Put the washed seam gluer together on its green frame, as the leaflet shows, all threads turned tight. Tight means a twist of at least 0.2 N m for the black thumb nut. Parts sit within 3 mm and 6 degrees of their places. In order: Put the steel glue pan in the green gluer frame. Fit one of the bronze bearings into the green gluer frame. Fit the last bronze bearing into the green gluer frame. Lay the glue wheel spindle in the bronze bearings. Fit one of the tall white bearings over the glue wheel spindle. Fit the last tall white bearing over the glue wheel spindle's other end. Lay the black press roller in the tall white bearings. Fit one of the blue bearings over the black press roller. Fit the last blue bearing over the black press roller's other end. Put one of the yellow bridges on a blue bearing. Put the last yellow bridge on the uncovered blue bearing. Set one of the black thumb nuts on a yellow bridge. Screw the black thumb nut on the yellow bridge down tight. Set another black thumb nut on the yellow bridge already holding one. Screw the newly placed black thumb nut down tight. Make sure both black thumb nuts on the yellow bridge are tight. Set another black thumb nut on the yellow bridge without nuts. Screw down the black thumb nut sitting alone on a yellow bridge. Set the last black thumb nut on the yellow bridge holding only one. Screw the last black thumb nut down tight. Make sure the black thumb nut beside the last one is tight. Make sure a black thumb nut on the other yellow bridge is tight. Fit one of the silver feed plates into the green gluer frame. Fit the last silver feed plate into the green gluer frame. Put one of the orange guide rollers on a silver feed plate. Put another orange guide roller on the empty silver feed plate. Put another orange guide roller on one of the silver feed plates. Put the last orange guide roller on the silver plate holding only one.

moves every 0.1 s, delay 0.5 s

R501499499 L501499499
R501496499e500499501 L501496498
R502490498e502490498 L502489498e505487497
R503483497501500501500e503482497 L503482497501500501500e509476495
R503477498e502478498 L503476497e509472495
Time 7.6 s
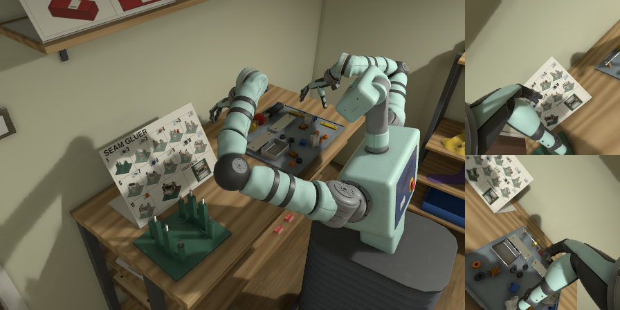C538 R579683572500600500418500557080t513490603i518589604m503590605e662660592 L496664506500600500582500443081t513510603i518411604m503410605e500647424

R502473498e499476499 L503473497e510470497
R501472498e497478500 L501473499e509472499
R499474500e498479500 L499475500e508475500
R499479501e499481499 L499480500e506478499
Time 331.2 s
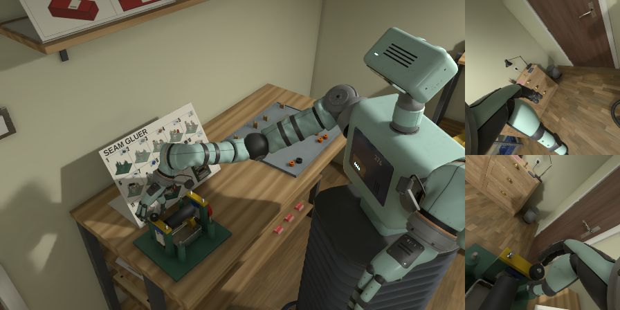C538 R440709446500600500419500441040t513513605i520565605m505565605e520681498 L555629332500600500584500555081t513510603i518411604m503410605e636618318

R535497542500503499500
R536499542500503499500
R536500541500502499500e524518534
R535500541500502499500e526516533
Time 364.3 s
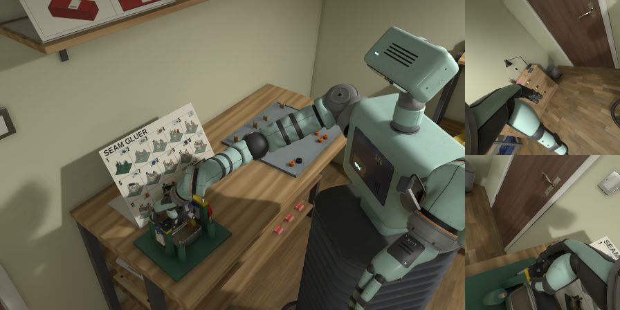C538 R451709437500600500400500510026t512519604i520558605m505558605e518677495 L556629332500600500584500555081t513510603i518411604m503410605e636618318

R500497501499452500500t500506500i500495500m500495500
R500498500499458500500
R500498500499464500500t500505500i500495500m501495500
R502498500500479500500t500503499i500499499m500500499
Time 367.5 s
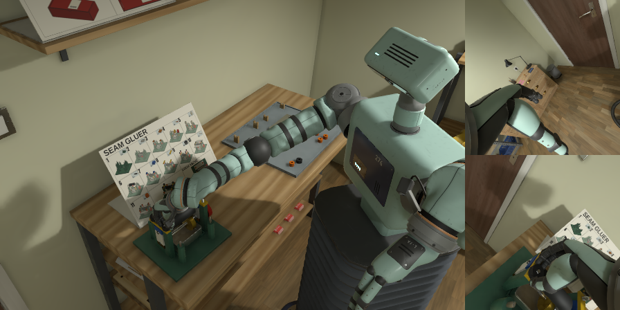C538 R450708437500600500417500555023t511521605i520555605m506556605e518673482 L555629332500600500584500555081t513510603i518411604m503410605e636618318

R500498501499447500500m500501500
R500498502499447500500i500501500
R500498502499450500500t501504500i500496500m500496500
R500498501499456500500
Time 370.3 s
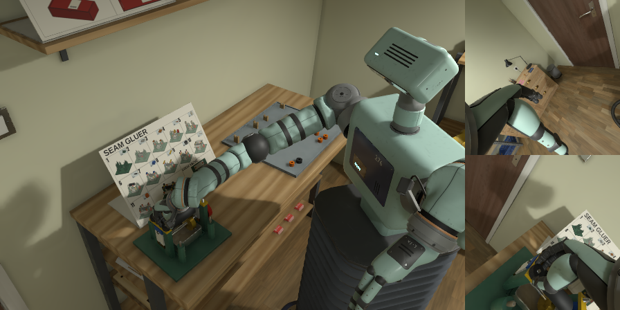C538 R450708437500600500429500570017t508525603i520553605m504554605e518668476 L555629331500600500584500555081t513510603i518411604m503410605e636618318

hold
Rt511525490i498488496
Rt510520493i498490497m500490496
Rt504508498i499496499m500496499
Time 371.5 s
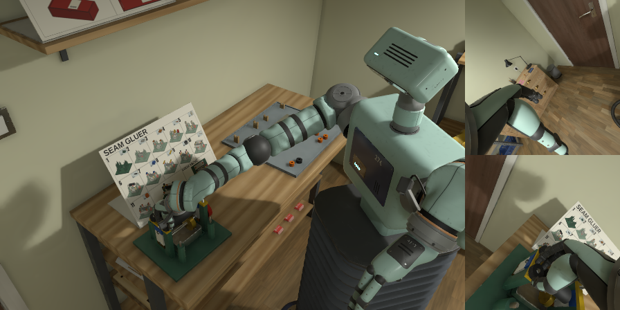C538 R451708437500600500432500573021t508522604i521556605m504556605e518668476 L555629332500600500584500555081t513510603i518411604m503410605e636618318

R501498501500498500500m501501500
R501498502500481500500t501500501
R501499502500463500500
R501499503500454500500
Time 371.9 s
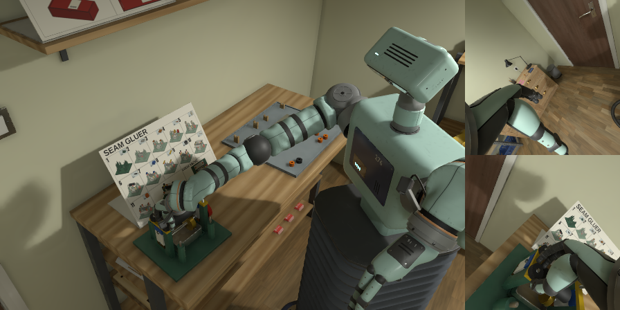C538 R451708437500600500432500573031t510517604i520562605m504561605e518668476 L555629332500600500584500555081t513510603i518411604m503410605e636618318

R501499503499452500500
R501499501499452500500e497498543
R501498500499452500500
R501498501499452500500
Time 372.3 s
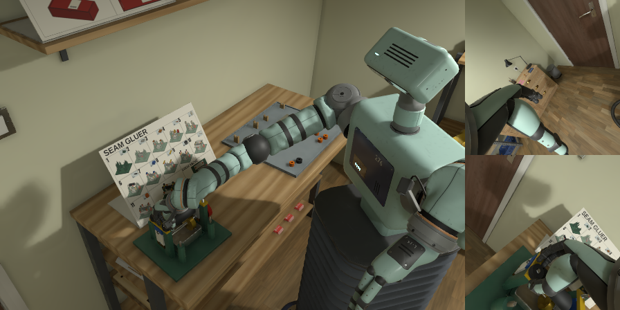C538 R451708437500600500414500551033t512516605i520562605m505562605e517672485 L555629332500600500584500555081t513510603i518411604m503410605e636618318

R501498501499452500500
R501498501499452500500
R500498502499452500500
R499497502499452500500
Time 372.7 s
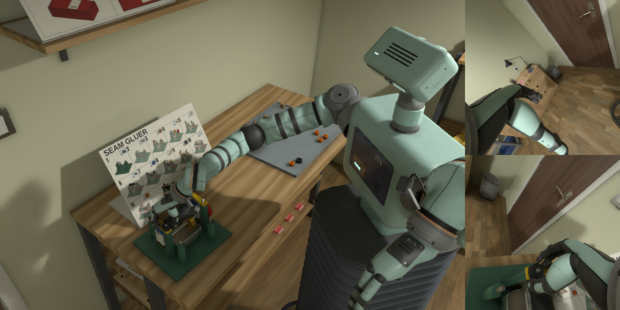C538 R451709437500600501402500480032t512517605i520562605m505562605e516672503 L555629332500600500584500555081t513510603i518411604m503410605e637618318

R500497500499455500500
R501495500499471500500
R502491500500489500500
R502488501
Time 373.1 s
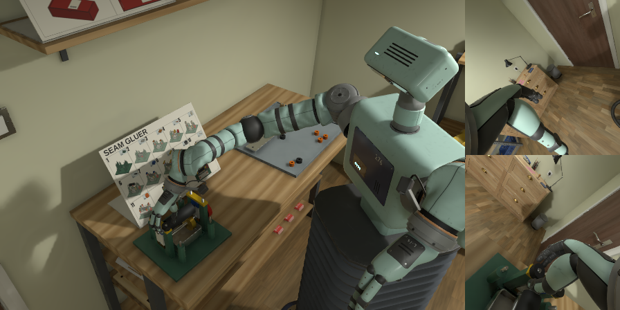C538 R451709437500600501433501425032t512517605i520562605m505562605e515671509 L556629332500600500584500555081t513510603i518411604m503410605e637618318

R501487502
R501492502
R501497502
hold
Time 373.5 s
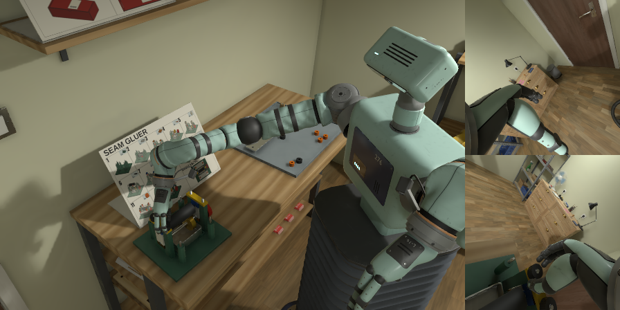C538 R451707437501600500481500402032t512517605i520562605m505562605e513666500 L555629332500600500584500555081t513510603i518411604m503410605e637618318

hold
hold
hold
Ri499501500
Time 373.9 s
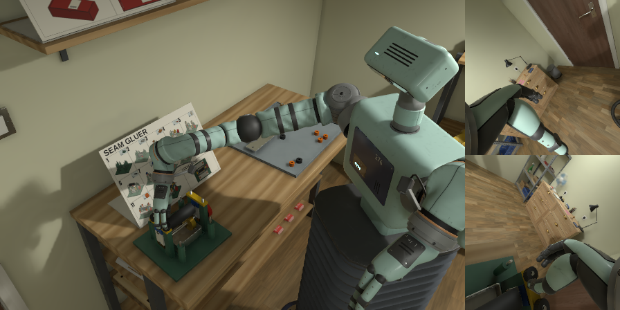C538 R451704437500600500481500402032t512517605i520562605m505562605e513665500 L556629332500600500584500555081t513510603i518411604m503410605e637618318

Rt500495501i498507502m499492496
Rt500485501i496517501m499480483
Rt501478499i496522499m499478470
Rt501479498i495519497m500485466
Rt500486497i496511497m501494478
Rt500493498
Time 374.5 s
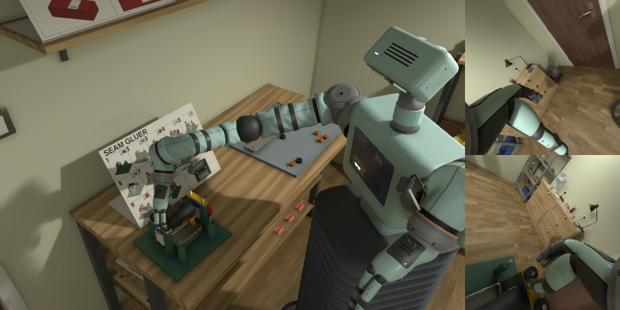C538 R451704437500600500481500402034t512516605i519564606m505560604e513665501 L556629332500600500584500555081t513510603i518411604m503410605e637618318

Rm501499495
Rm500500496
R501498501500500502500t500509501i500495501
R501499501500500504500t500515501i500490501
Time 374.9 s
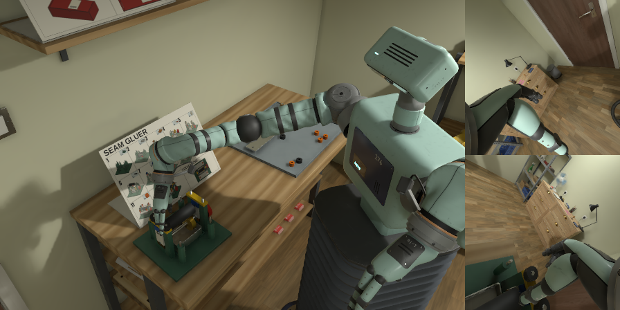C538 R451704437500600500481500402058t513492604i514588604m505537568e513665501 L555629332500600500584500555081t513510603i518411604m503410605e637618318

R502499501501501507500t500515501i500489501
R503499501502502510500t500513500i500488500
R503500501502502513500t500512500i500487500
R503500501503501516500t500507500i500487500
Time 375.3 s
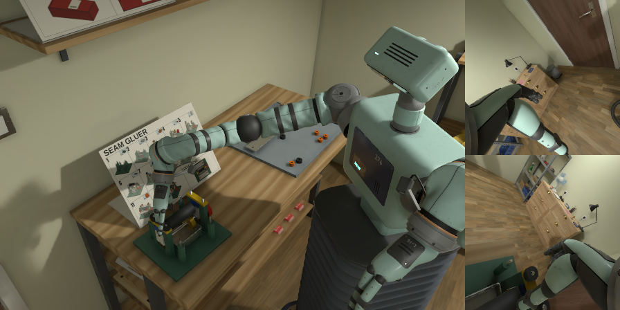C538 R451704437500600500481500402060t513490603i513589604m505536563e513665501 L555629332500600500584500555081t513510603i518411604m503410605e637618318

R504500501504501517500t500505500i500495500
R504501500504502517500i500496500
R503501500504502518500t500499500
R503501500504502518500t501507499i501489499m500500499
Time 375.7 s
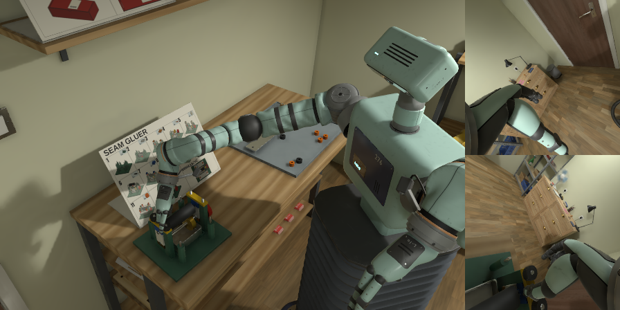C538 R451704437487599503479500402035t513508604i513574605m505537562e514668505 L555629332500600500584500555081t513510603i518411604m503410605e637618318

R503501500504502517500t500501500i500499500m501500500
R503501500504502517500m500500501
R502502501504502518500m500500501
R502503501505502518500
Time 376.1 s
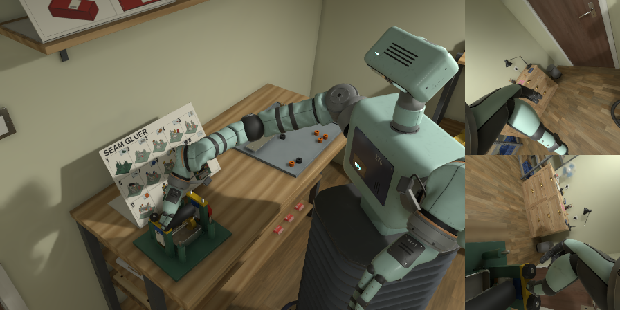C538 R451705437459591510477500403024t513514604i513564605m505537562e517673513 L556629332500600500584500555081t513510603i518411604m503410605e637618318

R503502500505502518500
R502502500505503518500
R502503501505503517500
R502503501506502517500
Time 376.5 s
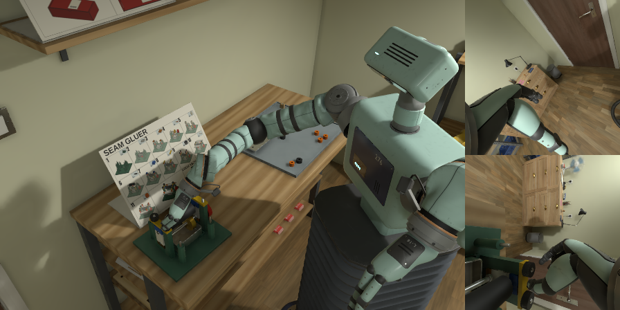C538 R451706437437576517474499404021t513515604i513563605m505537563e520679515 L555629332500600500584500555081t513510603i518411604m503410605e637618318

R502503500505502517500
R501503501504502515500
R501503501504501513500
R501504501504501510500
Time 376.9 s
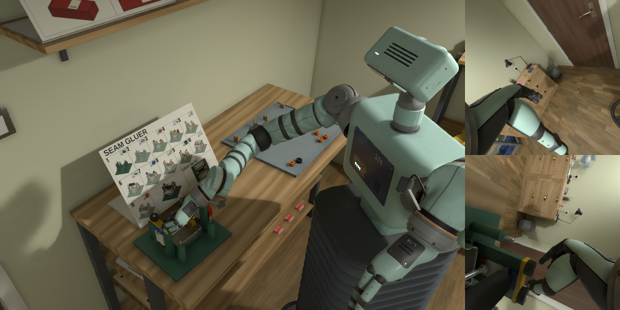C538 R451707437420555525470499405022t513515604i513563605m505537563e525686514 L556629332500600500584500555081t513510603i518411604m503410605e637618318

R501505501503501508500
R501504501502500506500
R501503501501500503500
hold
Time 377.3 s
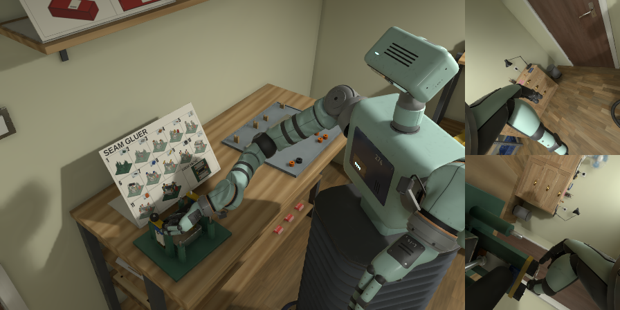C538 R451708437411533530468499405022t513515604i513563605m505537563e528692512 L556629332500600500584500555081t513510603i518411604m503410605e637618318

hold
hold
hold
hold
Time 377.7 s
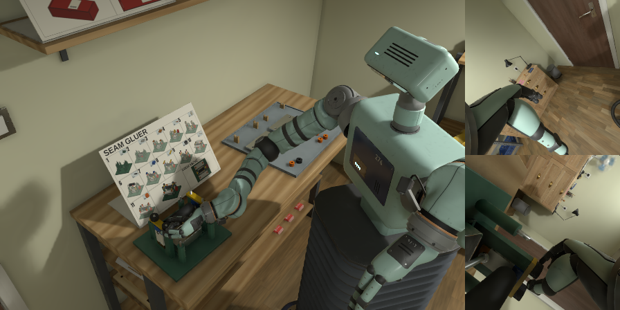C538 R451710437408525531468500405022t513515604i513563605m505537563e530694511 L555629332500600500584500555081t513510603i518411604m503410605e636618318

R500498502
hold
hold
R500499501
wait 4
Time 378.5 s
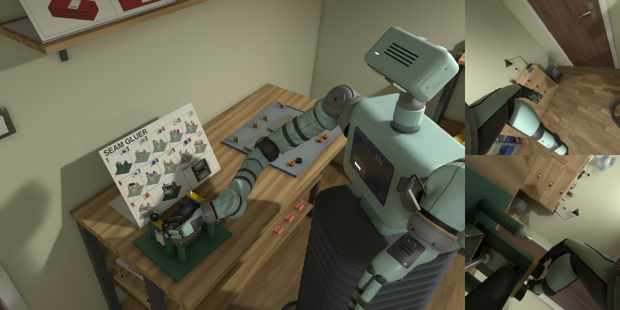C538 R451710437408525531468500405022t513515604i513563605m505537563e530694511 L555629332500600500584500555081t513510603i518411604m503410605e636618318

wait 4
L500498502
L496497502498501500500
L488495502495502499500
L478494503493503499500
L468494506490504499500
L460495510489506499500
L452498515488508500500e446493498
L445502522489510501500e436501500
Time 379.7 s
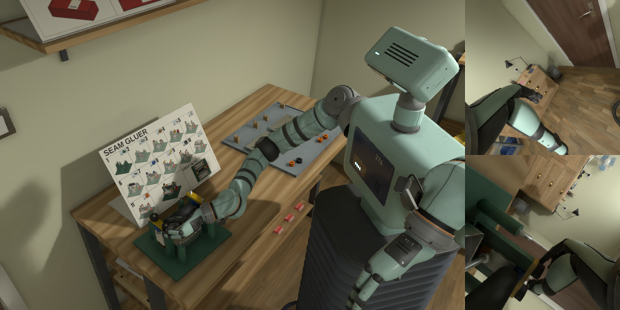C538 R451710437408524531468500405022t513515604i513563605m505537563e530694511 L553628332501600497585501553081t513510603i518411604m503410605e633617317

L440509529492511501500e431510503
L439517536494511502500e428520508
L440525542497511503500e427532514
R501498502500500501500 L444533546501510502500e431543519
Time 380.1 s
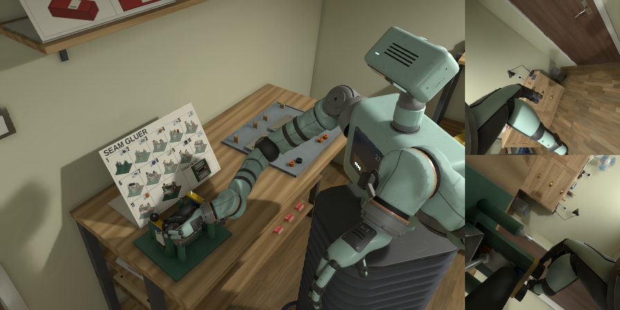C538 R451710437408525531468500405022t513515604i513563605m505537563e530694511 L535627335502598481589507545081t513510603i518411604m503410605e614612316

L451539547504509502500e439553524
L459543547507507502500e449558528
L467545545509504500500e459560531
R502498500 L475544541510502499500e468559534
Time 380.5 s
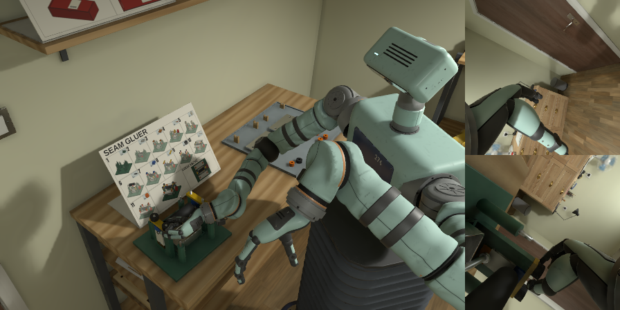C538 R451710437408525531468500405022t513515604i513563605m505537563e530694511 L507635349497596472595512529081t513510603i518411604m503410605e582620319

L482542536510500498500e478555534
L488537530510499498500e486547531
L493531524508499498500e492539527
L497523518505499498500e496529521
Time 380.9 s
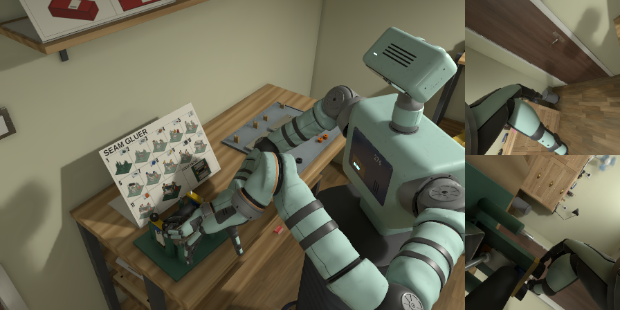C538 R451710437408524531468499405022t513515604i513563605m505537563e530694512 L488654370494598482597509521081t513510603i518411604m503410605e559643332

L499514511503499499500e498517514
L501505505
L502500501501500500500
hold
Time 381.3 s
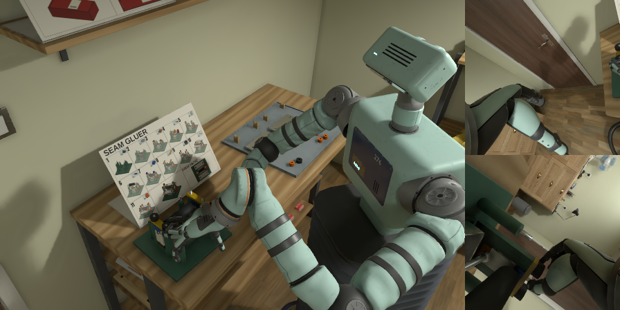C538 R451710437408524531468499405022t513515604i513563605m505537563e530695511 L481671383499600497597502522081t513510603i518411604m503410605e552664345

L501498500
hold
hold
R502499500t500501500
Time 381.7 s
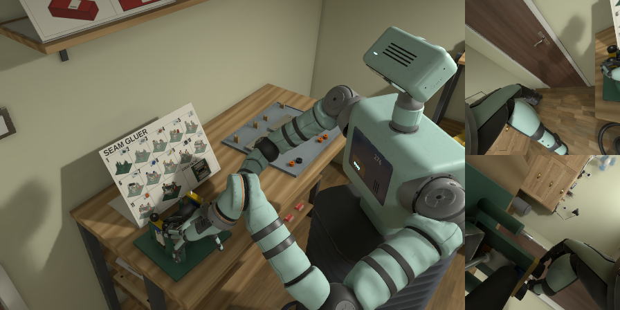C538 R451710437408524531468499405022t513515604i513563605m505537563e530694511 L481675387500600500597500523081t513510603i518411604m503410605e551668348

R503499500t500506500i500495500
hold
Rt500505500
Rt500504500i500496500
Rt500504500i500496500
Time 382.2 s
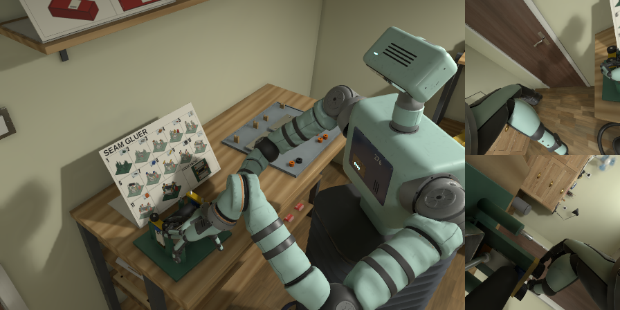C538 R451710437408524531468499405022t513515604i513563605m505537563e530694511 L481675387500600500597500523081t513510603i518411604m503410605e551668348

Rt500504500i499500500
Rt500507498i500492498m500500499
Rt502521492i503478492m500500497
Rt504533484i506466483
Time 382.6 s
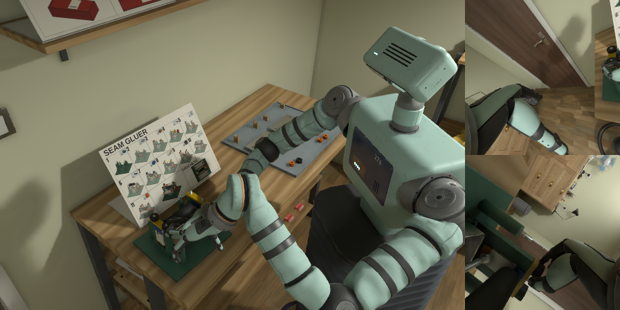C538 R452710437408524531468499405013t513521605i513559605m505537563e531695511 L481675386500600500597500523081t513510603i518411604m503410605e551668348

Rt504535482i507464481m500500497
R502498499500503500500t504535482i507464480m500500497
R503499498500508500500
R502499497500512500500m500500497
R502499497500513500500
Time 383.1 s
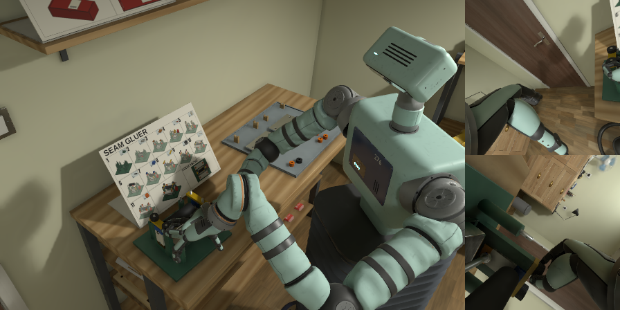C538 R451710437408524531468499405009t513525604i512556605m505537561e531695511 L481675387500600500597500523081t513510603i518411604m503410605e551668348

R502498497500513500500
R502498498500513500500t506535481i507466481m500500498
R502498498500513500500
R502498498500513500500
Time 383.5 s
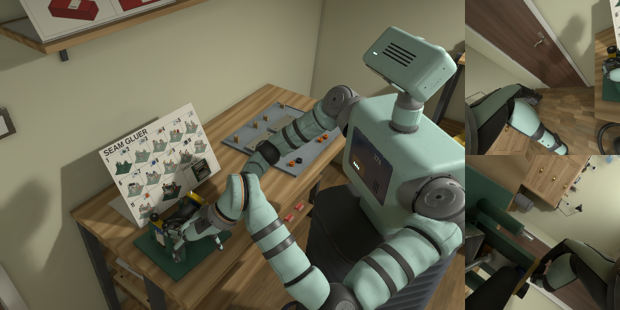C538 R451711437412524541458499409008t512525604i513555605m505537557e532697506 L481675387500600500597500523081t513510603i518411604m503410605e551668348

R502498497500513500500m500501498
R502498497500514500500
R503498497500510500500
hold
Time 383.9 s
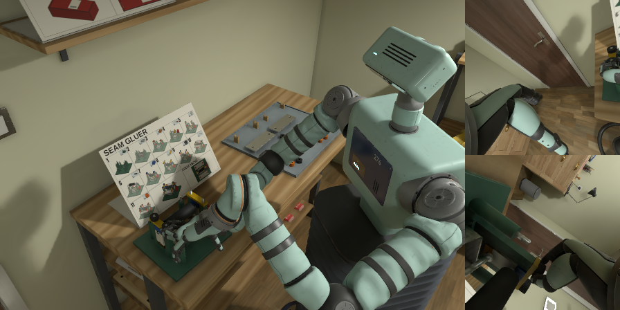C538 R451711437421524557441499419007t512525604i513554604m506537555e534699495 L480675386500600500597500523081t513510603i518411604m503410605e551668348

R503498498500502500500
hold
hold
R503498498500503500500
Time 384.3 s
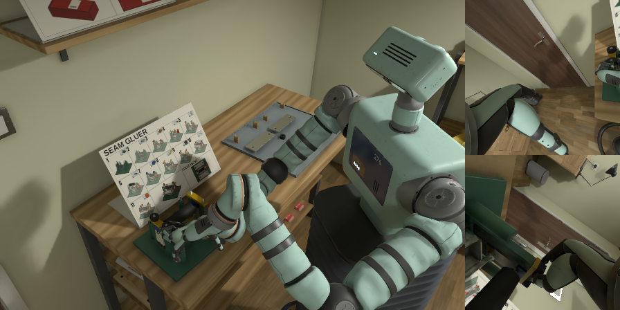C538 R451711437432524570428499430008t512525604i513554605m506538553e535698486 L481675387500600500597500523081t513510603i518411604m503410605e551668348

R502498497500507500500
R502498497500510500500
R502498497500511500500
R502498497500512500500e496485476
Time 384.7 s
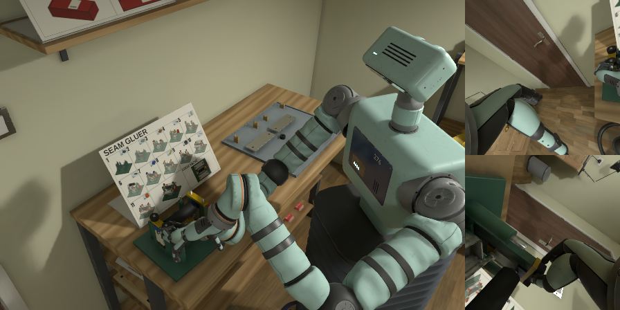C538 R451711437433524570427499431008t512525604i513554605m506538553e535698485 L481675387500600500597500523081t513510603i518411604m503410605e551668348

R502499497499512500500
R502498497500508500500e495485481
R503498497500504499500
hold
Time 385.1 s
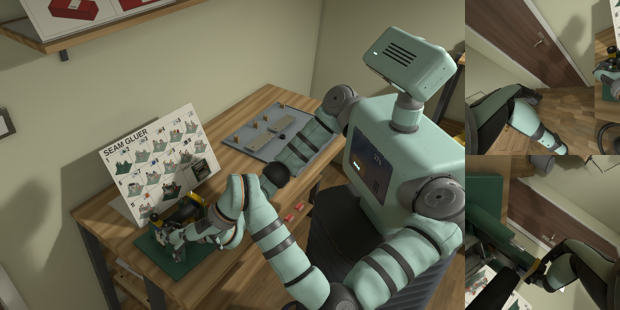C538 R451711437441524577421499439008t512525604i513554604m506538553e536697480 L481675387500600500597500523081t513510603i518411604m503410605e551668348

hold
R502498500500500500500
hold
hold
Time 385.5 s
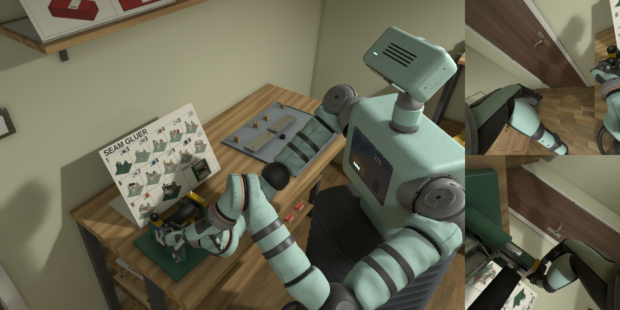C538 R451711437452524584413500450008t512525604i513554604m506538553e534691472 L481675387500600500597500523081t513510603i518411604m503410605e551668348

hold
R501498501500500500500
hold
hold
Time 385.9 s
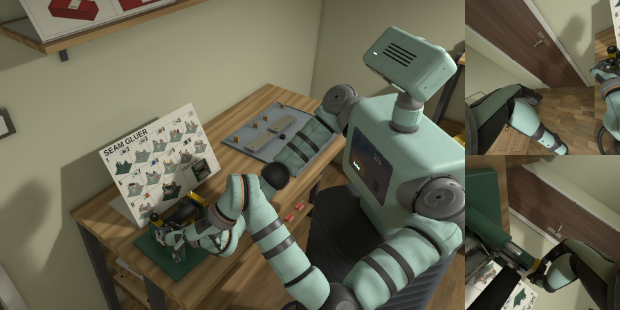C538 R451711437452524584413500450008t512525604i513554604m506538553e534691472 L481675387500600500597500523081t513510603i518411604m503410605e551668348

hold
hold
hold
hold
Rt503521491i504479491
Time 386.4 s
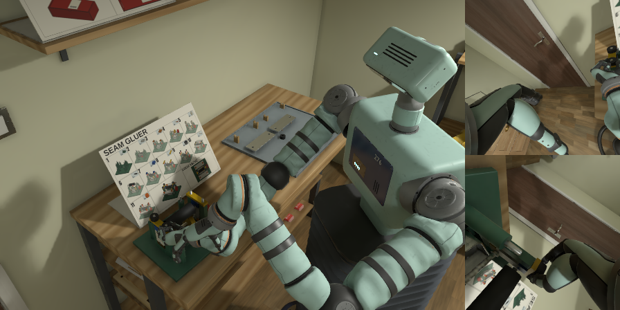C538 R450710438451524584413500450007t512526604i513554604m506538553e534691473 L481675386500600500597500523081t513510603i518411604m503410605e551668348

Rt501504499i501496499
Rt500499500i500501500
Rt500499500i500501500
Rt500500499i500501500
Rt500499500i500501500
Rt500493500i500507500m500499503
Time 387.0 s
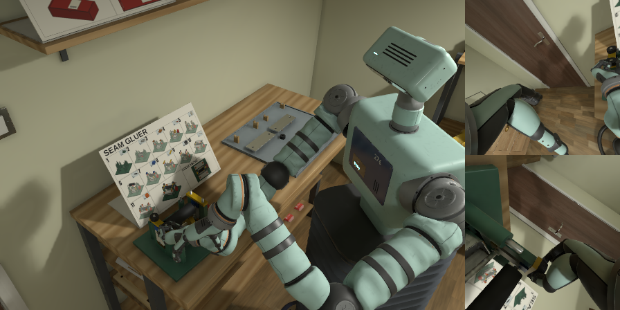C538 R450710438452524584413500450006t513527603i513553604m506538553e534691472 L481675387500600500597500523081t513510603i518411604m503410605e551668348

Rt501491500i500509500m500500505
Rt501493500i500507500m500500505
Rt500497500i500501500m500500505
R502499500500498500500t500500501m500500504
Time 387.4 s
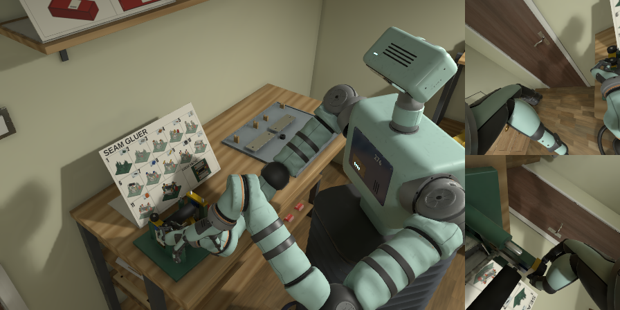C538 R450711438452524584413500450012t512522604i513557605m506538553e534691472 L481675386500600500597500523081t513510603i518411604m503410605e551668348

R503498499499492500500m500499504
R504498500499487500500
R504499502500485501500
R503499503500484501500
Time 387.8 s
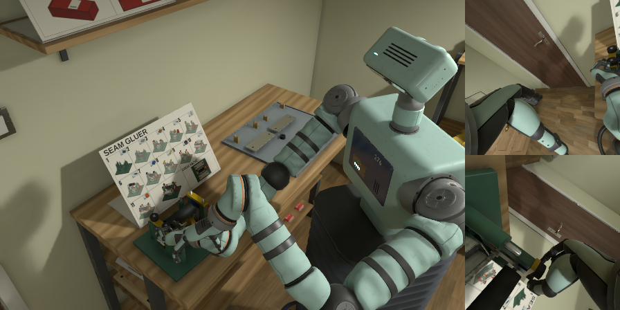C538 R451710437452524584413500450023t513515604i513564605m506537558e534691472 L481675386500600500597500523081t513510603i518411604m503410605e551668348

R502498503500484500500
R502498502500484500500
R502499503500485500500
R502499503500485500500
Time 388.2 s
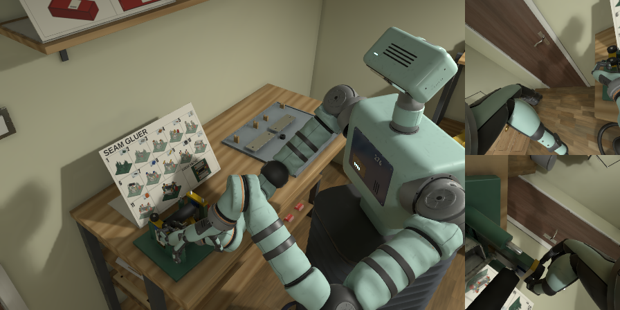C538 R451710436438524575423499436022t513515605i513563605m506536562e534696482 L481675386500600500597500523081t513510603i518411604m503410605e551668348

R502498503500484500500
R502498503500484501500e491490530
R502498503500484500500
R501498503500487500500
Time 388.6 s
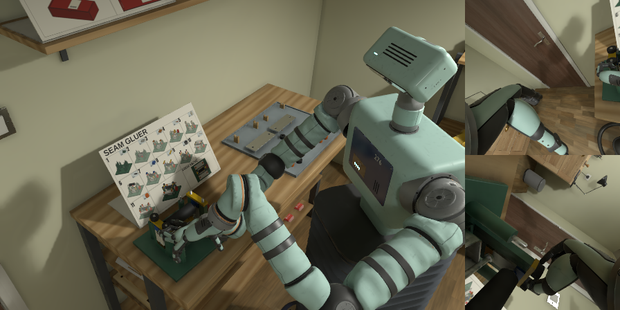C538 R451710437422524557441500420021t513515605i513563605m506536562e533698496 L481675386500600500597500523081t513510603i518411604m503410605e551668348

R501499501500493500500
hold
R500498500
Rt500505500i500496501
